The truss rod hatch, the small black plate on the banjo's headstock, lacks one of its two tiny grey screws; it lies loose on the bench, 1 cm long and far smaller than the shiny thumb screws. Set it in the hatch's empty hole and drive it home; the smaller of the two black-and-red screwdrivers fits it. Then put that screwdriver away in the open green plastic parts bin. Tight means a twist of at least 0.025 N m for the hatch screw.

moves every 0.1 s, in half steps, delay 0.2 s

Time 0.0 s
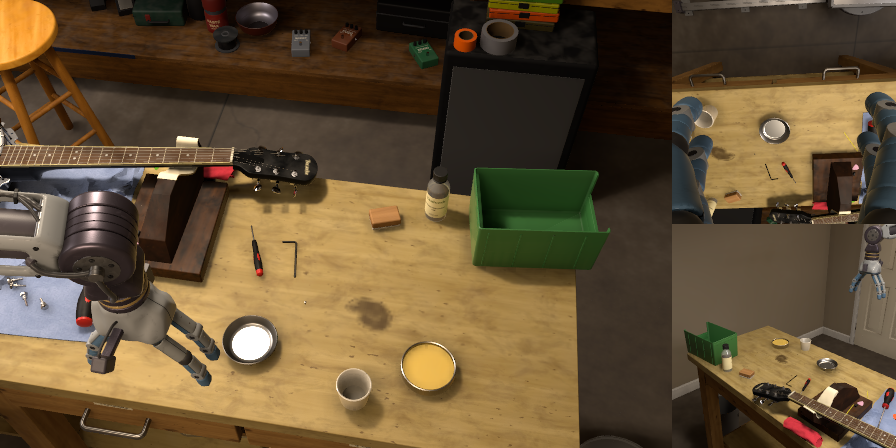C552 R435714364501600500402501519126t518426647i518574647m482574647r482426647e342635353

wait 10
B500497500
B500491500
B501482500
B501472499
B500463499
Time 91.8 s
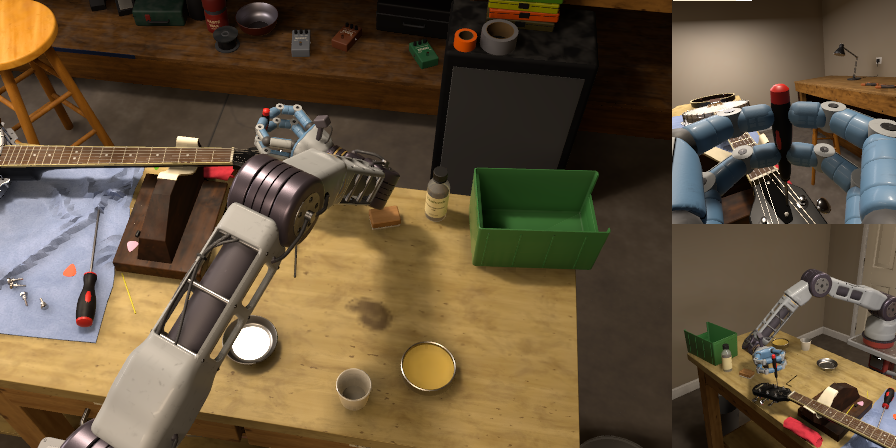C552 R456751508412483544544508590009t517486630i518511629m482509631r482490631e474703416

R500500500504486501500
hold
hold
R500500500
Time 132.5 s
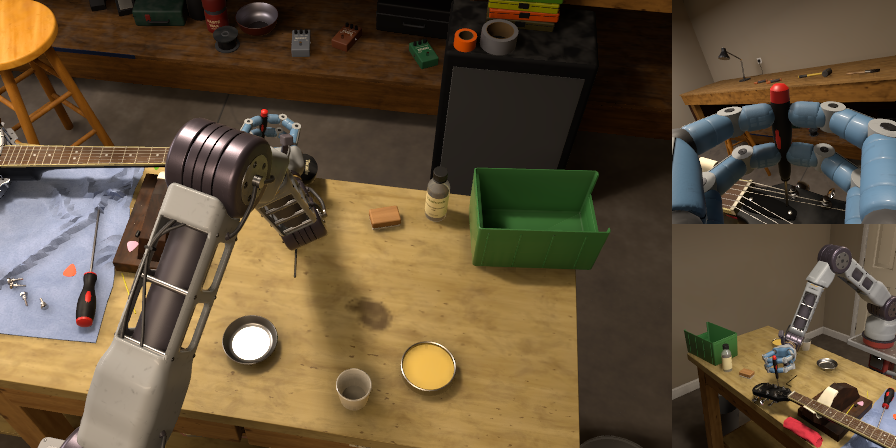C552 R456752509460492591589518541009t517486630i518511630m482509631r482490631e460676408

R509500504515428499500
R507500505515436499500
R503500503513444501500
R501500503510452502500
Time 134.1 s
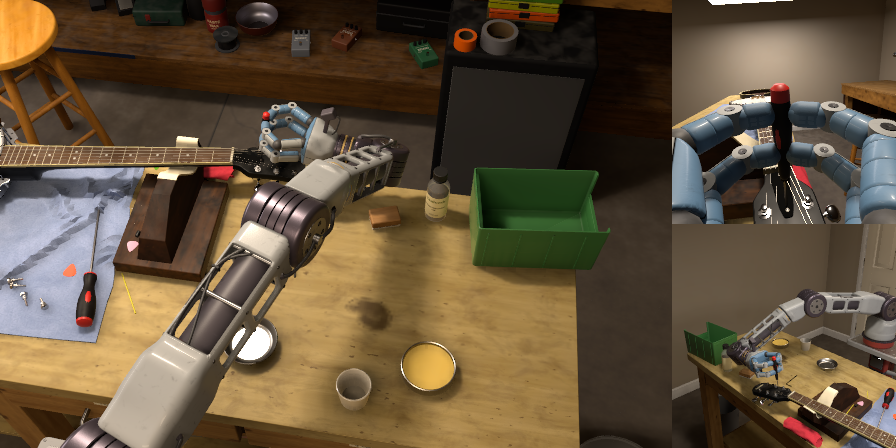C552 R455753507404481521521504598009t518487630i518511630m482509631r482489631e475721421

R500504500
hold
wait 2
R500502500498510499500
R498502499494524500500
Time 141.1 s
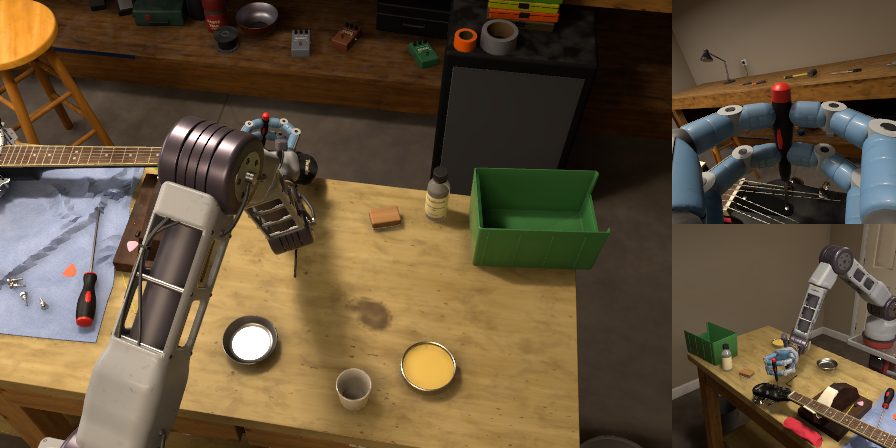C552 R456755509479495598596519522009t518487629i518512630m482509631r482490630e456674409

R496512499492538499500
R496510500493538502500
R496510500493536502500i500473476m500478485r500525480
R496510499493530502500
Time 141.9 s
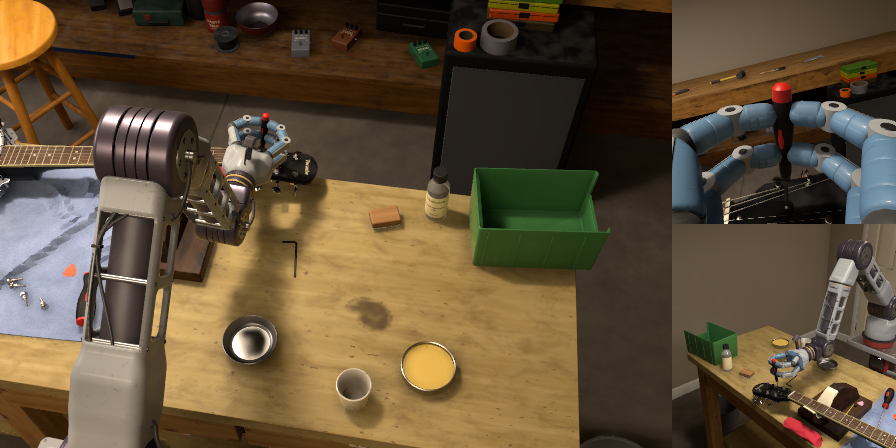C552 R457755510524504597595519476009t518487629i518512630m482509631r482490630e436667409

hold
R500500500
R501492498
R503484499
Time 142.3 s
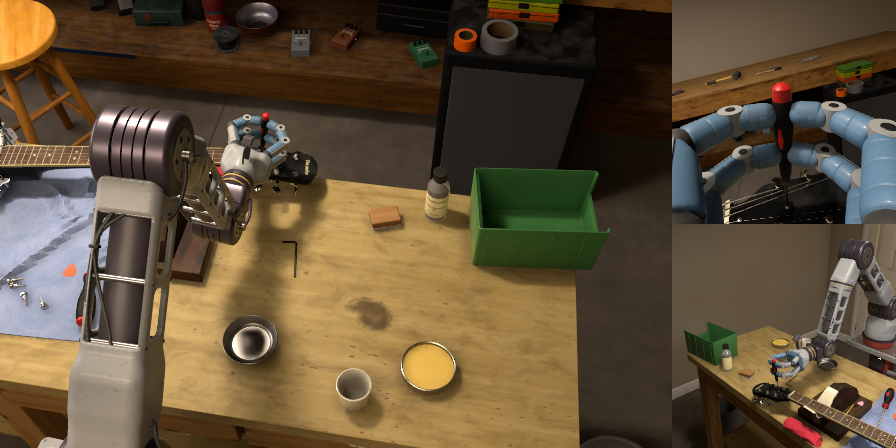C552 R457755510525504597595519474009t518487629i518512630m482509631r482490630e435667409

R504480500
hold
Rt500515490i500473475
R500500500
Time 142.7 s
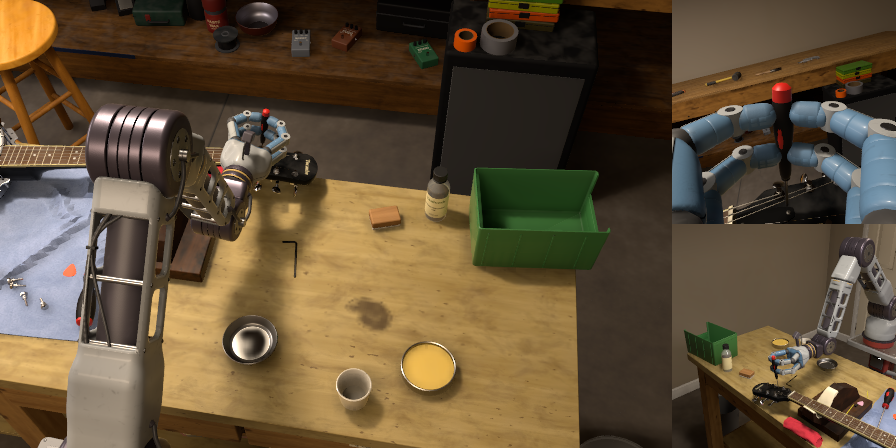C552 R457752509525504597595519474009t518487629i518512630m482509631r482490630e435665407

hold
hold
R498506499
R498514499
R498514499
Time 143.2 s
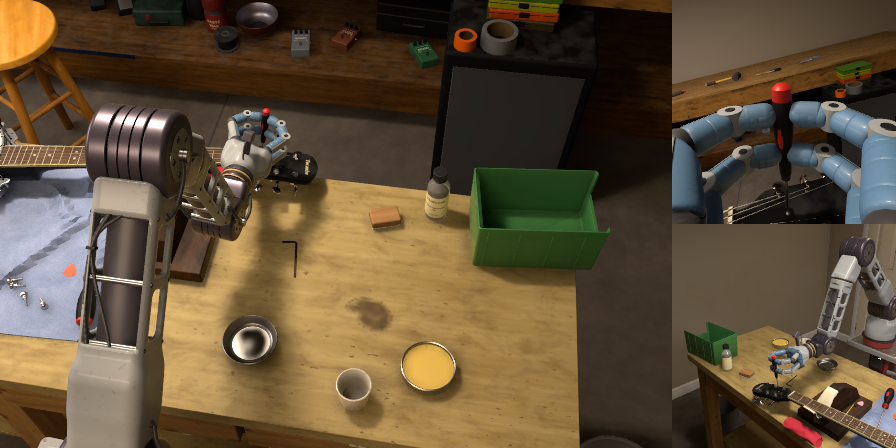C552 R457752509525505597595519474009t518487629i518512630m482509631r482490630e435664407

R498510499
R497506501
R499506502
hold
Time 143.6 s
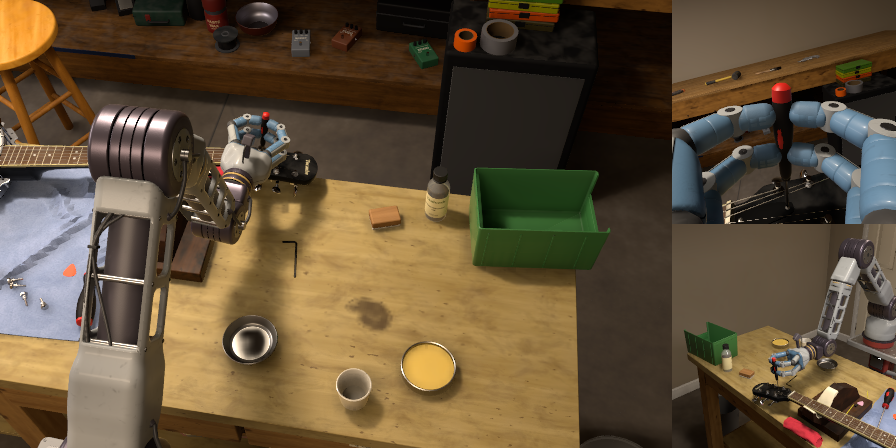C552 R457754509525505597595519474009t518487629i518512630m482509631r482490630e435666408

R500504500500500500500
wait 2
R498508499t501515491i500473474r500524481
R498510499
R498512499
R497514501
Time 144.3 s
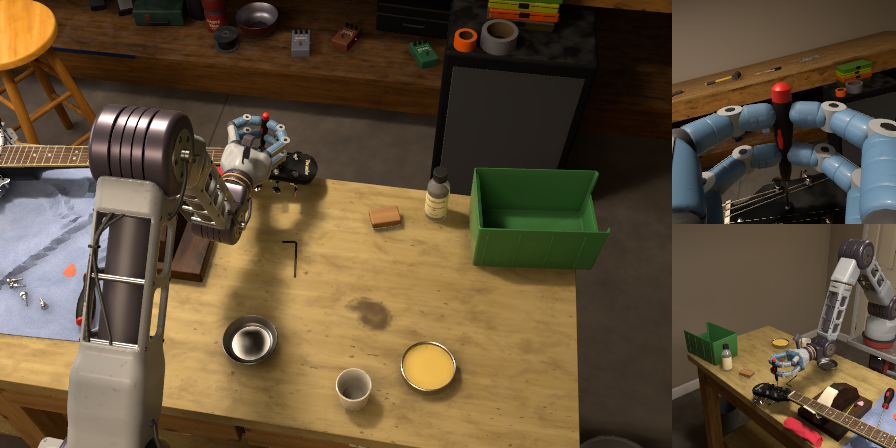C552 R457755509526504597595519474009t518487629i518512630m482509631r482490630e435667409

R497514501498506499500
R496514500497512501500
R496514500496518500500
R496512500496524500500
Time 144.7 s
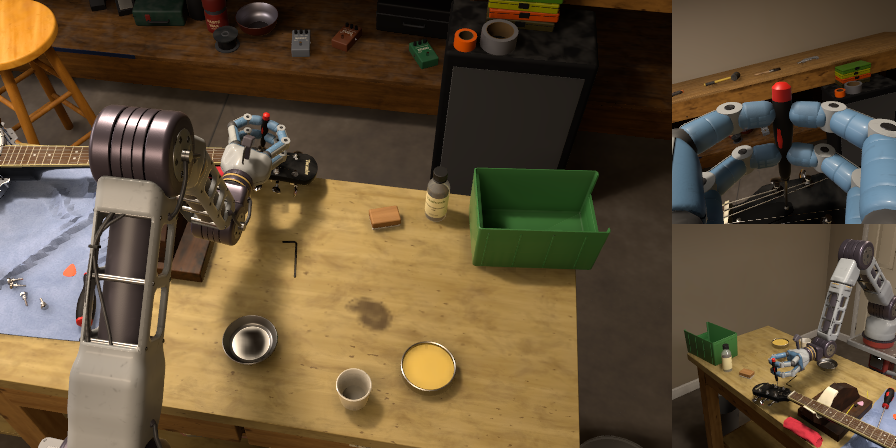C552 R457755509527504596594519473009t519487630i518512630m482509631r482490630e435667409

R496512499496528500500
R496512500493528502500
R496512500493528502500
R496512500496528500500
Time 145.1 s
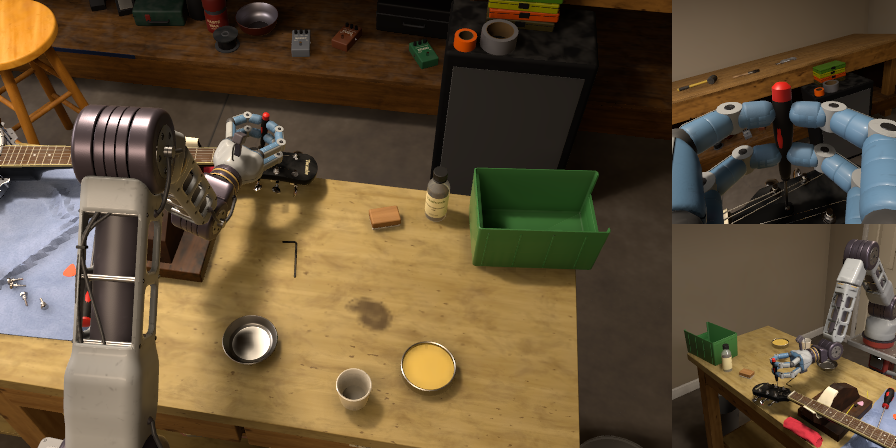C552 R457755509542506591589518458009t520487629i518512630m482509631r482490630e429667410

R496512500496528500500
R496512500493530502500
R496512500493530502500
R496512500494528500500t499515491i500472473r500524482
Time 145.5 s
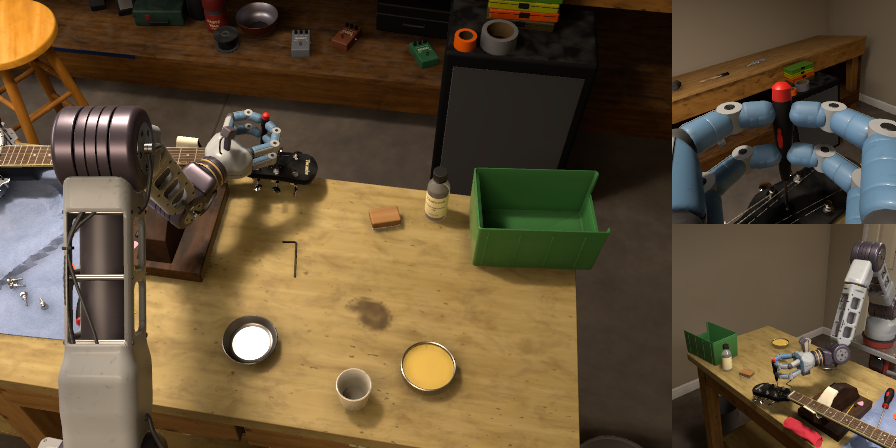C552 R458755509558510581579517441009t520487629i518512630m482509631r482490630e422667411

R496512500496522500500
R496510500497516501500
R498512499497510501500
R498512499
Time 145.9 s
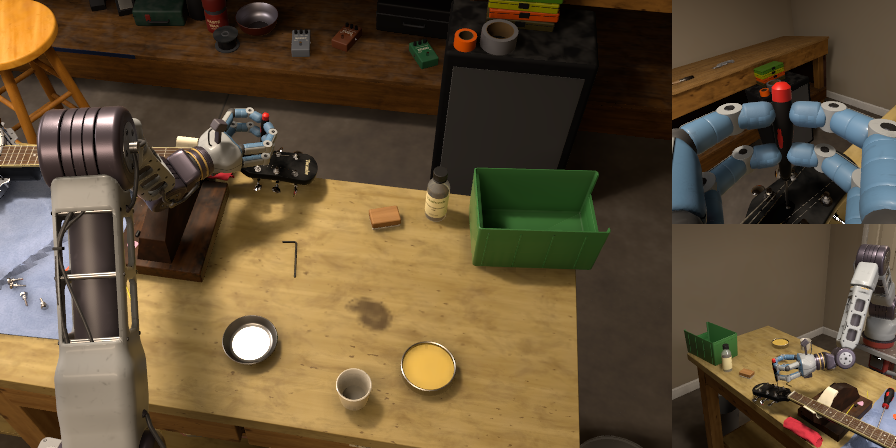C552 R458755509572513568566514427009t519487629i518512630m482509631r482490630e417670413

hold
hold
R500502500
R501492498
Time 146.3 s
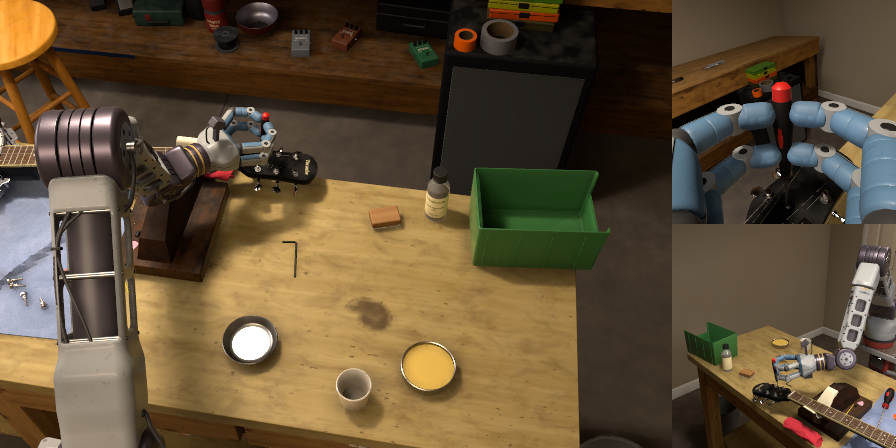C552 R458755509575513565563514424009t519487629i518512630m482509631r482490630e416670413

R503486499
R503482499
R502488501
hold
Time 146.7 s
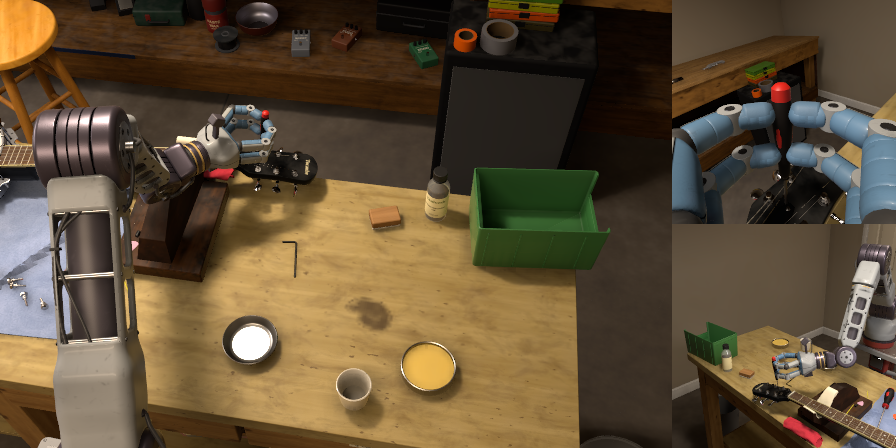C552 R458753509575514565563514424009t519487630i518511630m482509631r482490631e416669412

hold
hold
R510484497498494506500
R522468493497486514500
R542460484495478526500
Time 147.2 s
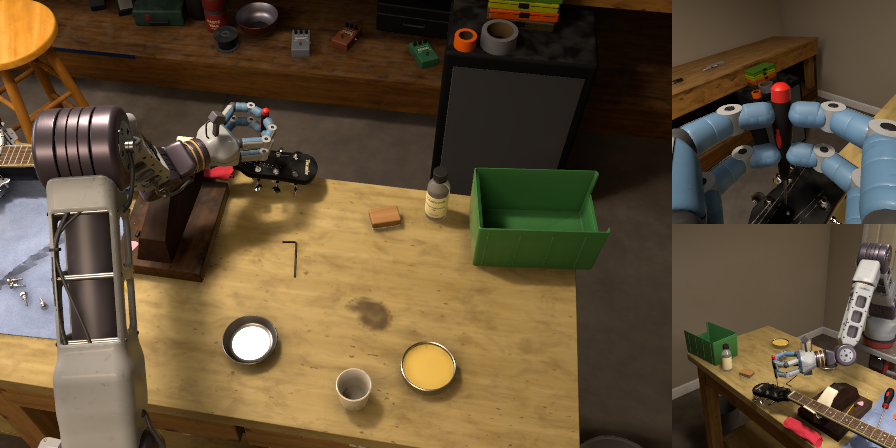C552 R458752509575514564563514424009t519487630i518511630m482509631r482490631e416668411

R557468479492472538500
R570472473491474546500
R575480473487478551500
R577484472487490557500
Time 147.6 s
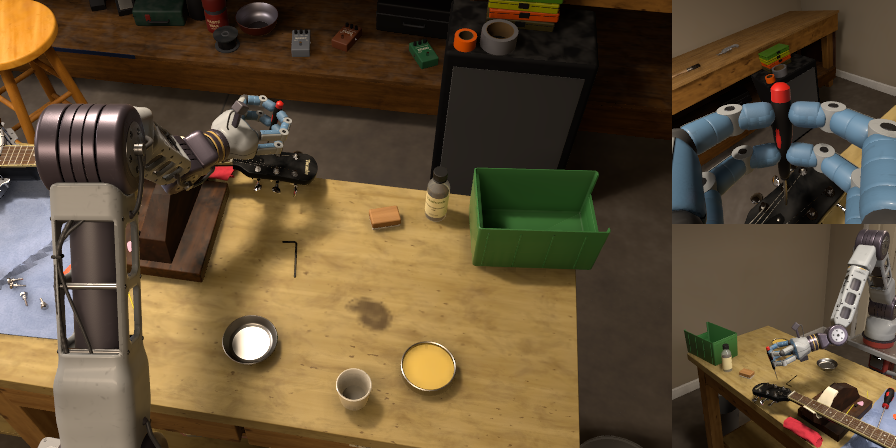C552 R466745507561528574571523433009t519487630i518511630m482509631r482489631e425656399

R577486472487502563500
R576492473489512569500
R576496473488518570500
R578500474486520572500
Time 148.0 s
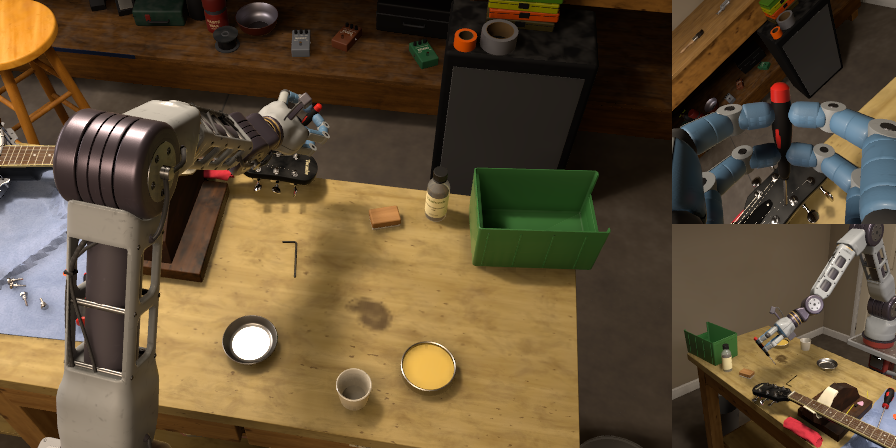C552 R481743501538555574562545435009t519487630i518511630m482509631r482489631e438647385

R578502474481518568500
R580504475473512554500
R583508474463506542500
R585514472453502529500
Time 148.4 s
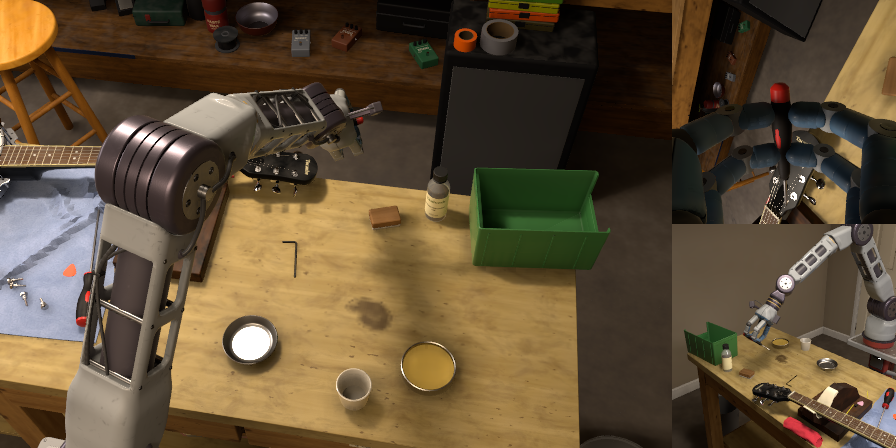C552 R496743496517574565529559425009t519487630i518511630m482509631r482489631e451649383

R585518474444504517500
R579526477441510508500
R575532477442516500500
R560540482455518496500
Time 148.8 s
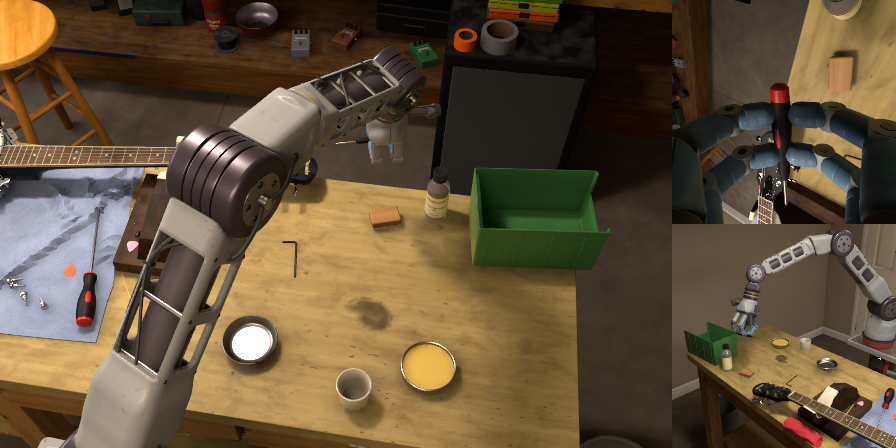C552 R516746489496594535509535407009t519487630i518511630m482509631r482489631e466662392

R540546490469516497500
R519534494484510498500
hold
R497502501
